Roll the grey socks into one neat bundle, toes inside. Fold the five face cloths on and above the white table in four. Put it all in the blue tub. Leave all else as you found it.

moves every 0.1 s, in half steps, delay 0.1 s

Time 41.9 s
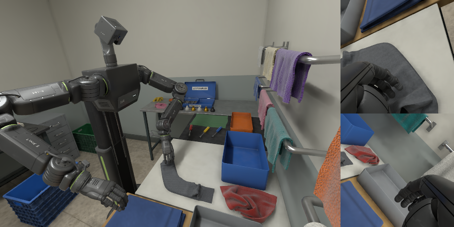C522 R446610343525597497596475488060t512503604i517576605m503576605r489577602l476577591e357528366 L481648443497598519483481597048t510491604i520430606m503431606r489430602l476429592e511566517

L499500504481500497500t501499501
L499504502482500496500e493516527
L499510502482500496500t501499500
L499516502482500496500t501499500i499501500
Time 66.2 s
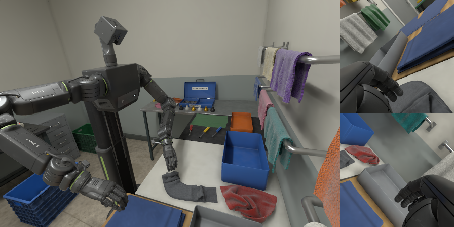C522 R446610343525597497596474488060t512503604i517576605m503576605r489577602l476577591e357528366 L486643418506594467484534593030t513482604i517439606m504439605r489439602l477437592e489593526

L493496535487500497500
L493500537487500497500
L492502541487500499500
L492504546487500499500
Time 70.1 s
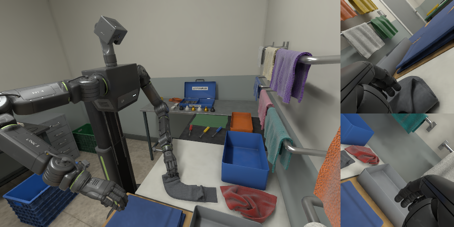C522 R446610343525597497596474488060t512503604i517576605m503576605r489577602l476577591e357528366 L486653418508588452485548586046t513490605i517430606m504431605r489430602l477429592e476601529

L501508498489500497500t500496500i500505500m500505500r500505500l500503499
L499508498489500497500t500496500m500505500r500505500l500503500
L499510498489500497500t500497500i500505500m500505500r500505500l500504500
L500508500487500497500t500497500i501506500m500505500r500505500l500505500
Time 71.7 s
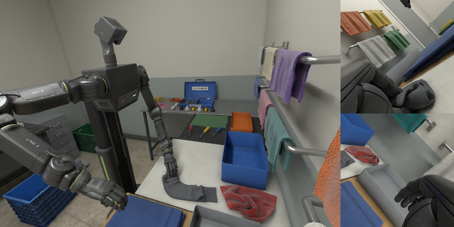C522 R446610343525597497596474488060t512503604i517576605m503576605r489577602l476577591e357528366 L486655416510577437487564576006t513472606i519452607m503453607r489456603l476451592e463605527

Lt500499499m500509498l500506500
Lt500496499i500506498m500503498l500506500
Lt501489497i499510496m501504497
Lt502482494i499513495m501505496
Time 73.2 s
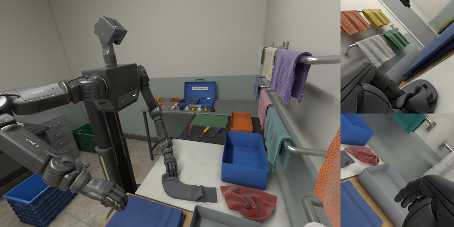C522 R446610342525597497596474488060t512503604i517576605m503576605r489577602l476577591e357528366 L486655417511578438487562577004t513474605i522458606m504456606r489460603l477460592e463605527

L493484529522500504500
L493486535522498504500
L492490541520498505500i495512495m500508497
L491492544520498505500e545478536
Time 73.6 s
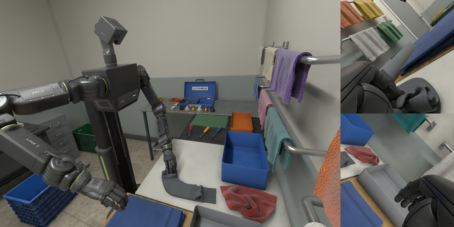C522 R446610343525597497596475488060t512503604i517576605m503576605r489577602l476577591e357528366 L485653421509585448485553584004t513473605i522458605m504455606r489460602l477460592e470603532

L489494544520498505500m500508496e544476532
L490494546521498503500t502476492
L490494546521498503500m501508496
L489494544521498503500
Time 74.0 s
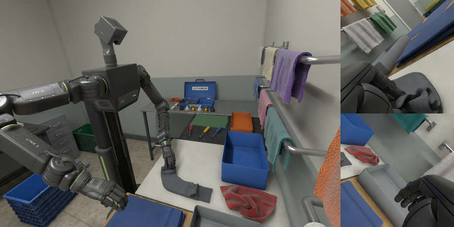C522 R446610343525597497596474488060t512503604i517576605m503576605r489577602l476577591e357528366 L484652429508591458483542589003t513474606i522460605m503456606r489461602l477460592e477599538

L489494544522496504500
L491494542524494506500t502475491
L491492542527494507500
L491492542529492507500
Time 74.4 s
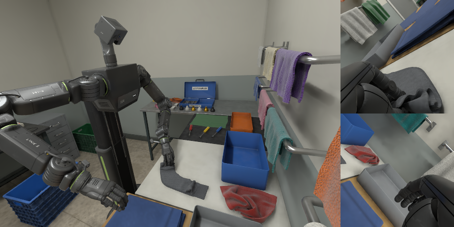C522 R446610343525597497596474488060t512503604i517576605m503576605r489577602l476577591e357528366 L482651436507595470479530593003t513474606i522460605m503456606r489461602l477460592e481596542

L490492540527492507500
L491492538527494507500
L492494533522496506500
L495496526518496504500
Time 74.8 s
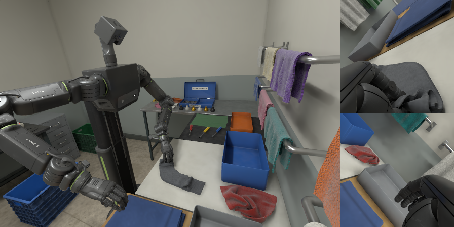C522 R446610343525597497596474488060t512503604i517576605m503576605r489577602l476577591e357528366 L481651442504599485475515596003t512474606i522460605m503456606r489461602l477460592e485593543

L495496518
L496498509506498500500
L497498505
hold
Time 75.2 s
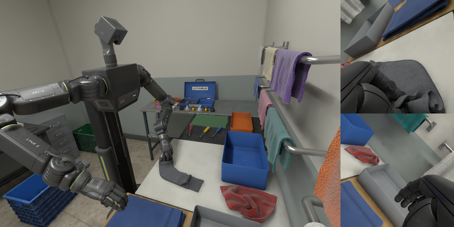C522 R446610343525597497596474488060t512503604i517576605m503576605r489577602l476577591e357528366 L480650445503600492473509596003t512474606i522460605m503456606r489461602l477460592e486592544

hold
L500498500502500501500
L499496498507498504500
L499494496514498505500
L500492494518496505500
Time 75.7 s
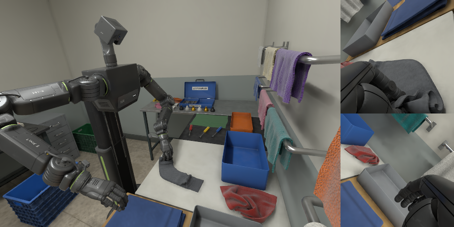C522 R446610343525597497596474488060t512503604i517576605m503576605r489577602l476577591e357528366 L480650445502600493473507596003t512474606i522460605m503456606r489461602l477460592e487592543

L499492490523494508500e523492456
L501490487527494509500
L500492485529494509500
L502492485529494509500
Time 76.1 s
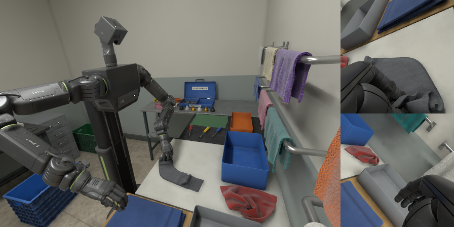C522 R446610343525597497596475488060t512503604i517576605m503576605r489577602l476577591e357528366 L480649444498600505470495595003t512474606i522461605m503456606r489461602l477460592e490591537

L502494485529494509500
L502494483529494509500
L504496482528492511500
L501498481528492511500e515486434
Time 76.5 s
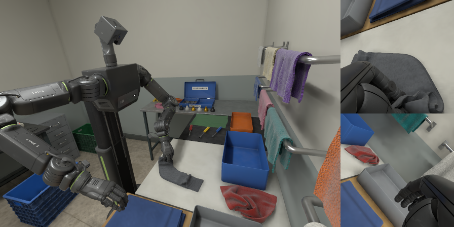C522 R446610343525597497596475488060t512503604i517576605m503576605r489577602l476577591e357528366 L480648441492597521467478592002t512474606i522461605m503456606r489461602l477460592e492590527

L503500479528492511500e521476430
L503502479526490512500e523468425
L506502476526490512500e521464424
L506504476525490510500e517464423
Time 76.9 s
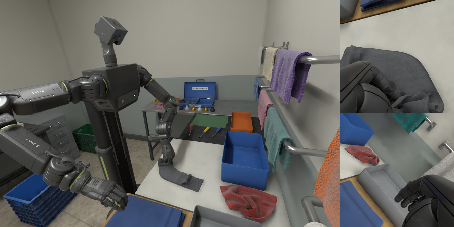C522 R446610343525597497596475487060t512503604i517576605m503576605r489577602l476577591e357528366 L481648438485592535465462586002t512474606i522461605m503456606r489461602l477460592e495587516

L505506474525490510500e512464422
L505506474525488510500e506464424
L506506476523488510500e501464427
L506506478522488511500e496468433
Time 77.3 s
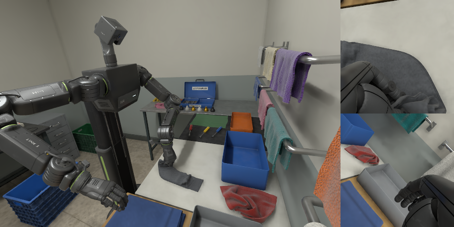C522 R446610342525597497596475487060t512503604i517576605m503576605r489577602l476577591e357528366 L481649434477585547463448577002t511474606i522461604m503456606r489461602l477460592e497582504

L507508479519488509500e490474439
L507510479517488510500e485480444
L505514482515490508500e478488450
L504512484512490507500
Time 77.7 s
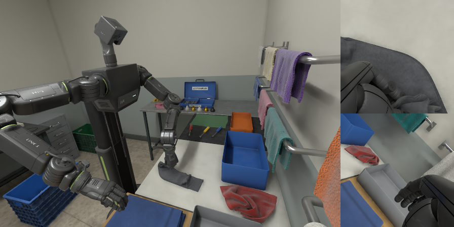C522 R446610343525597497596475488060t512503604i517576605m503576605r489577602l476577591e357528366 L482651431469577555462437567002t511474606i522461604m503456606r489461602l477460592e496577494

L503512489510492506500
L502508493507494504500
hold
L500502500
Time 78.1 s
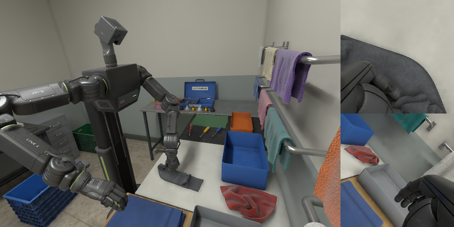C522 R446610342525597497596475488060t512503604i517576605m503576605r489577602l476577591e357528366 L483653428463572558461431561002t511474606i521461604m503456606r489461602l477460592e493577488

hold
hold
hold
hold
L501498504490500494500t504477492i495508497m500507497r500499500l500499500
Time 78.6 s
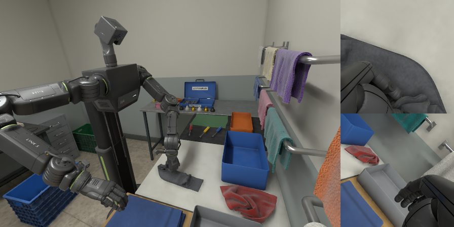C522 R446610343525597497596475488060t512503604i517576605m503576605r489577602l476577591e357528366 L483653428462572559461430560002t511474606i521461604m503456606r489461602l477460592e492577487

L501498504480500487500t503488496i497499500m500498499r499491501l498492501
L501498504473500483500t502503499i498485502m500485500r498480502l498481501
L502500506470500481500t502511499i499478501m501482499r500480501l500477500
L502498506468500482500t502514500i499478500m501483499r501487499l501484499
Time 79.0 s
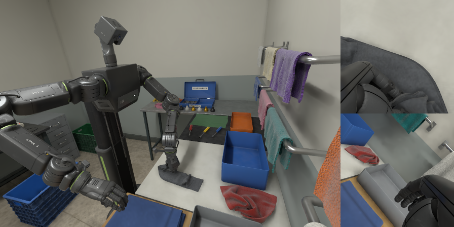C522 R446610343525597497596474488060t512503604i517576605m503576605r489577602l476577591e357528366 L484653428468580551457440567010t512474605i519453606m503448606r488448604l475448593e494577491

L501498504468500480500i498485498m500491499r502492498l502492499
L502496501468500480500t500504500i499494499r501495499l501496499
L502498501465500478500m500499500
L504498499465500478500
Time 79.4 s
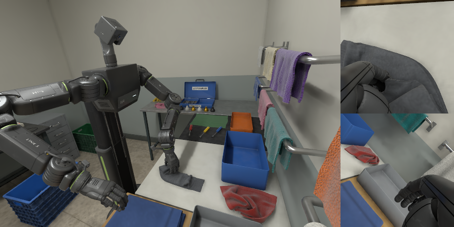C522 R446610343525597497596474488060t512503604i517576605m503576605r489577602l476577591e357528366 L484653427478591536451458576037t513486605i517436605m503436605r489437602l477435592e498578499

L503498497465500478500
L501496496465500478500i500501500e502512537
L499496498465500478500
L498492501470500481500t500499500
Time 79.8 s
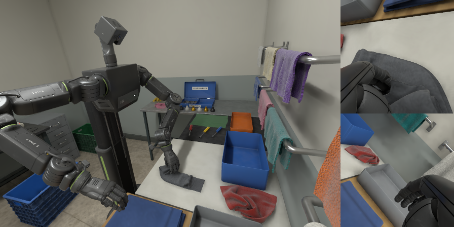C522 R446610343525597497596474488060t512503604i517576605m503576605r489577602l476577591e357528366 L486653426489598518447479582037t512486605i517436605m504436605r489436602l477434592e499580506

L497486503475500486500
L497476503478500487500
L497470505480500489500
L497466505482500488500
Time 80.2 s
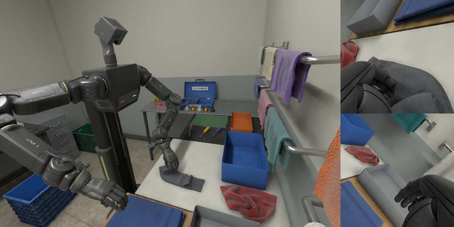C522 R446610343525597497596474488060t512503604i517576605m503576605r489577602l476577591e357528366 L486651426498600503446496584036t513485605i517437605m504436605r489436602l477434592e499582511

L497464505482500488500
L496464507480502489500e506498523
L494464510480504489500
L492466515480506489500
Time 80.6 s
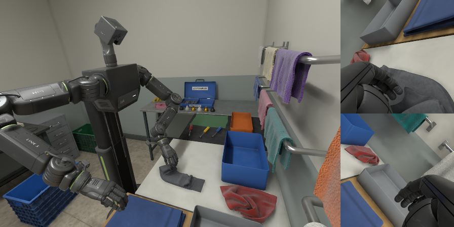C522 R446610343525597497596474488060t512503604i517576605m503576605r489577602l476577591e357528366 L485645426504600493446508584036t513485605i517437605m504436605r489436602l477434592e499583516

L489468520480506489500
L486474525480506489500
L483480529480506489500
L482490532480506489500
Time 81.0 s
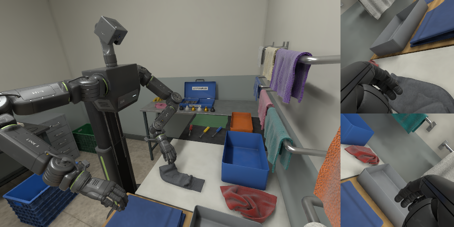C522 R446610343525597497596474488060t512503604i517576605m503576605r489577602l476577591e357528366 L484640428510598482450520584036t513485605i517437605m504436605r489436602l477434592e500583522

L478496535480506489500
L475500538480504489500
L472502543480504489500
L469506548478504489500e473516555
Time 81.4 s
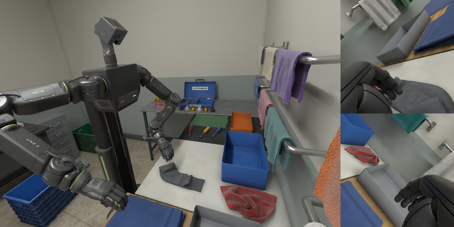C522 R446610343525597497596474488060t512503604i517576605m503576605r489577602l476577591e357528366 L481640433516595472454532583036t513485605i517437605m504436605r489436602l477434592e497585530

L470510550480504489500e473514555
L475508538485502492500e479510539
L485504523
L492502510
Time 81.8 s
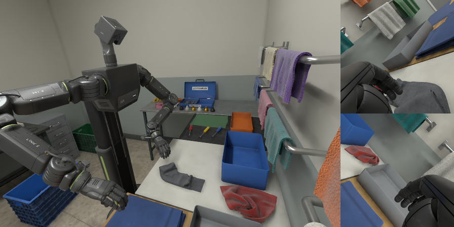C522 R446610343525597497596474488060t512503604i517576605m503576605r489577602l476577591e357528366 L477641440520590462458543580036t513485605i517437605m504436605r489436602l477434592e493588538

hold
hold
hold
L501504502500502500500t500503500i500497500m500498500r500497500l500497500
L502510501498504501500t500508500i500492500m500492500r500492500l501494500
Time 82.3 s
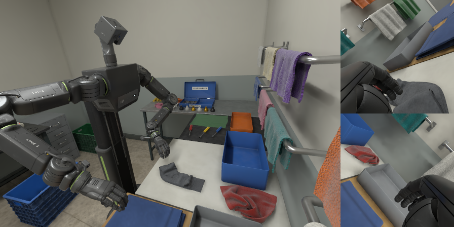C522 R446610343525597497596475488060t512503604i517576605m503576605r489577602l476577591e357528366 L476641440521590462458544580036t513485605i517437605m504436605r489436602l477434592e492588539

L506516500498508501500
L508522500498510499500
L510526499498512499500l500498500
L510528497496514499500
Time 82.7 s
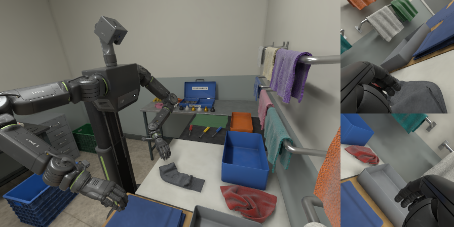C522 R446610343525597497596475488060t512503604i517576605m503576605r489577602l476577591e357528366 L477644440519590460461544581051t512492605i517429605m504428605r489428602l477428592e493588539

L510528497496514499500
L510528497498514499500l500499500
L508526498498512499500
L507524496
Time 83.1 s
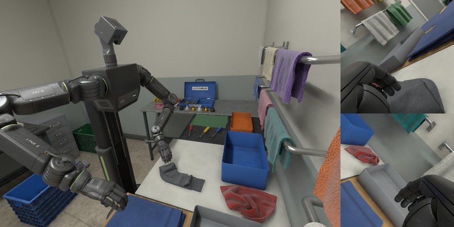C522 R446610343525597497596475488060t512503604i517576605m503576605r489577602l476577591e357528366 L479648439517589457468546583052t513493605i517429605m504428605r489428602l477426592e493588539

L505522495
L504520493
L501514489e499504482
L501510489
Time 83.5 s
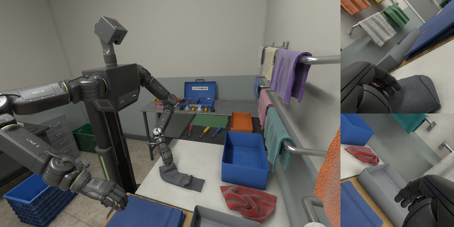C522 R446610343525597497596475488060t512503604i517576605m503576605r489577602l476577591e357528366 L480652437516588456470547583052t513493605i517429605m504428605r489428602l477426592e492589538

L503506489
L503504489
L503502489
L504502491
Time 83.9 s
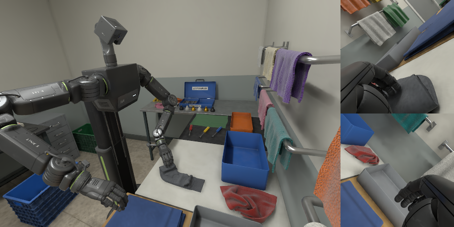C522 R446610343525597497596475488060t512503604i517576605m503576605r489577602l476577591e357528366 L480653435516588456470547583051t512493605i517429605m504428605r489428602l477426592e492589536

L504502493
L503502495
L503500495
L501500498
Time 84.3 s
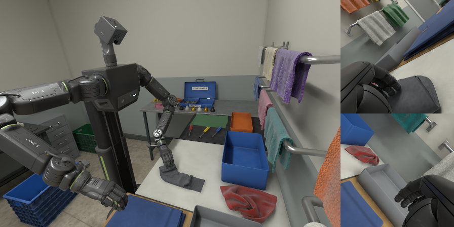C522 R446610343525597497596474488060t512503604i517576605m503576605r489577602l476577591e357528366 L481653434516589456470546583051t513492605i517429605m504428605r489428602l477426592e492590534

hold
Lt500501499
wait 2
Lt500501500
hold
L499500502
L499502502498500499500t500494500i500505500m500505500r500505500l500505500
L500504500493500498500
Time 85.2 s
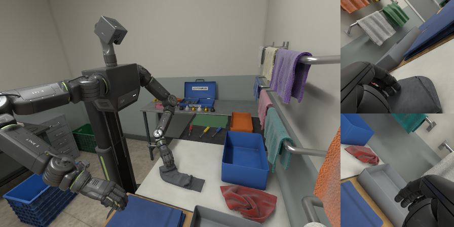C522 R446610343525597497596475488060t512503604i517576605m503576605r489577602l476577591e357528366 L481653433516588456470547583052t513493604i517429605m504428605r489428602l477426592e492590534

L501504498491500496500t500494500i500505500m500505500r500505500l500505500
L501504498489500497500t500495500i500505500m500505500r500505500l500505500
L501504498489500497500i500505500m500505500r500505500l500505500
L499506498488500495500t500497500i500505500m500505500r500505500l500505500
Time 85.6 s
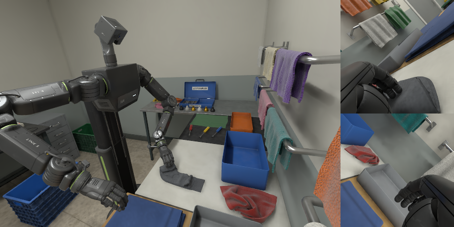C522 R446610343525597497596474488060t512503604i517576605m503576605r489577602l476577591e357528366 L481654433517586453471550581039t513486604i517435605m504434605r489434602l477432592e490591534

L499506498488500495500t500497500i500505500m500505500r500505500l500505500
L499506498488500495500t500497501i500504500m500505500r500505500l500505500
L502506499488500495500t500498501i500504500m500505500r500505500l500505500
L500506500488500495500t500498501i500504500m500505500r500505500l500505500
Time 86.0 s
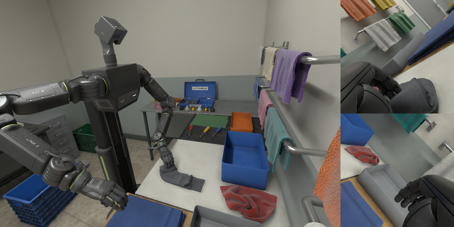C522 R446610343525597497596474488060t512503604i517576605m503576605r489577602l476577591e357528366 L482655432519583447472556578027t513481604i517441605m504440605r489440602l477439592e488593535

L501506502486500495500t500498500i500504500m500505500r500505500l500505500
L501504502487500497500t499498500i500505500m500505500r500505500l500505500
L501502502489500497500t499498500i500505500m500505500r500505500l500505500
L498502501i500505500m500505500r500505500l500505500
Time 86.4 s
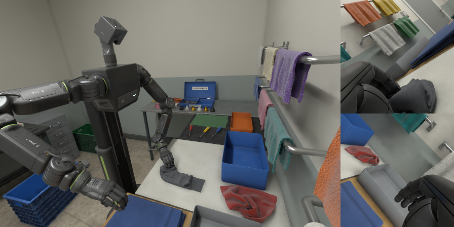C522 R446610343525597497596474488060t512503604i517576605m503576605r489577602l476577591e357528366 L482655432521579442474562574017t513476604i517445605m504446605r489446602l477445592e486594534

Lt500498501i500505500m500505500r500506500l500505500
Lt500497501i500506500m500506500r500506500l500505500
Li500506500m500506500r500506500l500505500
Lt500495500i500508499m500507499r500506499l500505500
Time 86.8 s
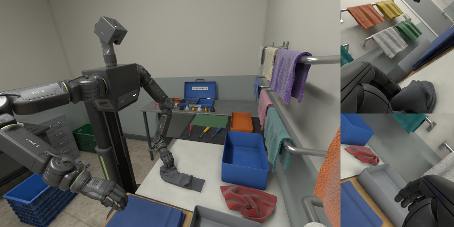C522 R446610343525597497596474488060t512503604i517576605m503576605r489577602l476577591e357528366 L482655432521577440474564572011t513474605i517449606m504450606r489452603l477451592e486594534

Lt500499500i500509499m500508499r500507499l500505500
L501502502t500499499i500509498m500508498r500507499l500505500
Lt501492498i500507498m500504498l501504500
Lt501484495i499510496m501505496r501504499
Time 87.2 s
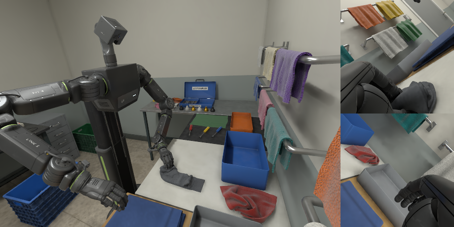C522 R446610343525597497596474488060t512503604i517576605m503576605r489577602l476577591e357528366 L482655431522577439474564572008t513475605i518453607m503454607r489458603l476457592e486594534

Lt502477493i499512495m501507496
Lt502476492i498513495
hold
Lr501505498
hold
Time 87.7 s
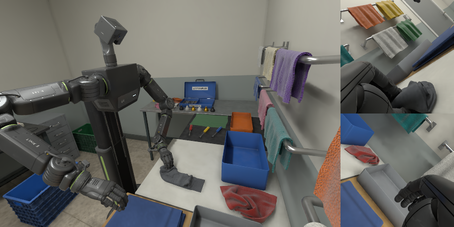C522 R446610343525597497596474488060t512503604i517576605m503576605r489577602l476577591e357528366 L482655432522577439474564572006t513472605i516453607m504454606r489459603l477460592e486594534

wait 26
L501498502504498501500
L501496502509496504500
L500492500514494507500
L500488500519492509500
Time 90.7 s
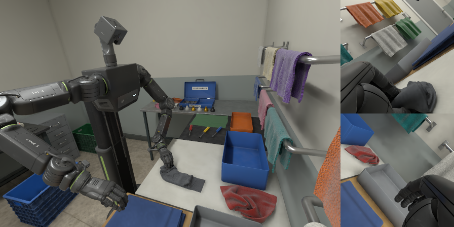C522 R446610343525597497596474488060t512503604i517576605m503576605r489577602l476577591e357528366 L482655431522578442473562574006t513473605i516453607m504454606r489460603l477460592e486594534

L501486498523490510500i500514495
L501484498528490513500
L501482496530490513500
L499482496531490514500
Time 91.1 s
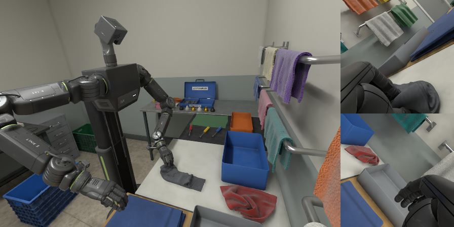C522 R446610343525597497596474488060t512503604i517576605m503576605r489577602l476577591e357528366 L482653431519587454465550579006t513473605i516453607m504455606r489461603l477460592e487593534

L499482496531488514500e534478464
L498484494529486515500e531478461
L500484494529484517500
L502486493527484517500
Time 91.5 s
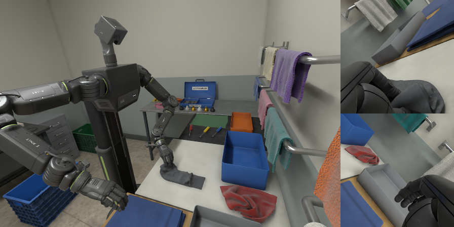C522 R446610343525597497596475488060t512503604i517576605m503576605r489577602l476577591e357528366 L482651431515594470456534583006t513473605i516454606m504455606r489461603l477460592e492590530

L504484491527482517500
L506486490527482516500
L505486488527482516500m500507497
L506488490527482516500
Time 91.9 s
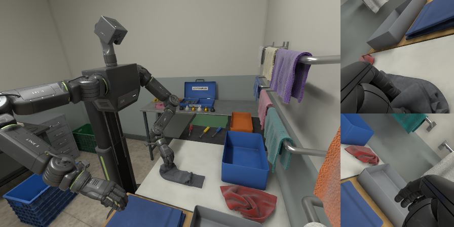C522 R446610343525597497596475488060t512503604i517576605m503576605r489577602l476577591e357528366 L483649429508599486446516582006t513473605i516454606m504455606r489461603l477460592e495587523

L507490488526482518500i501514495
L507492488526482518500
L509494487524482518500t502477492
L509496487522482519500i497513495m501508497e505488455
